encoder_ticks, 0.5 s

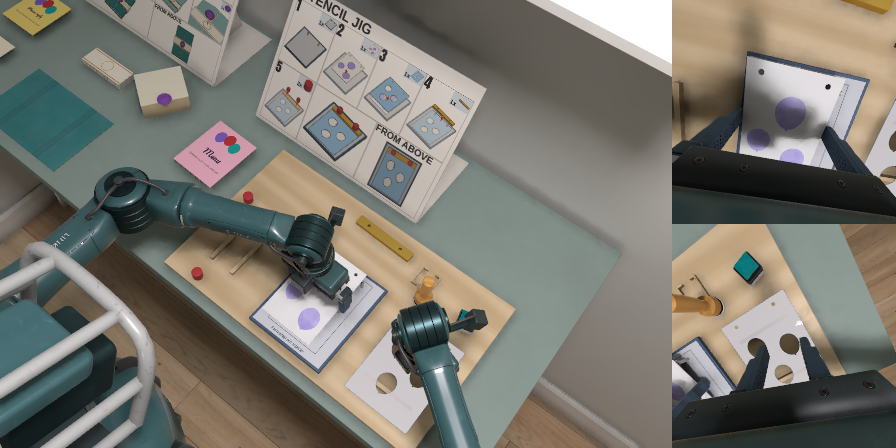R joints 71 66 -59 117 -102 102 71, 433 -322 76, 19 -9 -98, -43 -90 0, 44. L joints 88 -2 -85 75 -100 92 68, 470 -92 40, 12 -1 -99, -15 -99 -1, 110. Torso joints 258. Base. Camera 7 -358 1151, 46 24 -86, 52 -86 4
2859,2800,1379,3375,882,3210,2856,44,3052,2024,1079,2906,913,3095,2824,110,258,0,0,2048

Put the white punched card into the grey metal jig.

2859,2800,1379,3375,882,3210,2856,43,3052,2024,1079,2906,913,3095,2824,104,258,0,0,2048
